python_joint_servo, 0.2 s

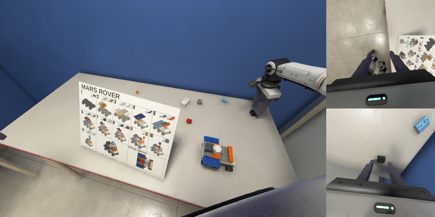R joints 80 60 -100 45 -92 73 95, 474 -649 46, -6 -20 -98, 95 -30 0, 53. L joints 114 71 -88 117 -72 108 -72, 360 330 308, 0 0 -100, 87 -50 0, 70. Torso joints 395. Base. Head -15 47. Camera 147 -21 564, 66 -18 -73, -26 -97 0
right.servo_j([1.389, 1.042, -1.749, 0.779, -1.611, 1.282, 1.662])
right.gripper.move(0.053)
left.servo_j([1.988, 1.246, -1.540, 2.034, -1.248, 1.885, -1.251])
left.gripper.move(0.070)
torso.move(0.395)
base.move(0.000, 0.000, 0.000)
head.move(-0.262, 0.821)

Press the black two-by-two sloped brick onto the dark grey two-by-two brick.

right.servo_j([1.357, 1.022, -1.745, 0.748, -1.601, 1.256, 1.654])
head.move(-0.260, 0.821)
